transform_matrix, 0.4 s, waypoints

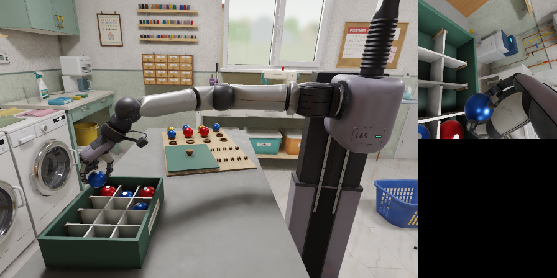R 323 -750 1003, -13 -16 -98, 77 -64 0, 28, tips 12 11 104, 13 67 106, 5 36 57, -8 35 51. Base. Camera 823 -374 1315, -93 -13 -34, -15 99 2
matrix: 0.623 0.771 -0.133 0.323 0.754 -0.637 -0.159 -0.750 -0.207 -0.002 -0.978 1.003; gripper: 0.028; thumb: 0.012 0.011 0.104; index: 0.013 0.067 0.106; middle: 0.005 0.036 0.057; ring: -0.008 0.035 0.051
base: 0.000 0.000 0.000

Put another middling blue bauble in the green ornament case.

matrix: 0.623 0.771 -0.131 0.322 0.754 -0.637 -0.159 -0.749 -0.206 0.000 -0.978 1.003; gripper: 0.013; thumb: 0.012 0.015 0.104; index: 0.013 0.063 0.105
base: 0.030 0.004 0.000
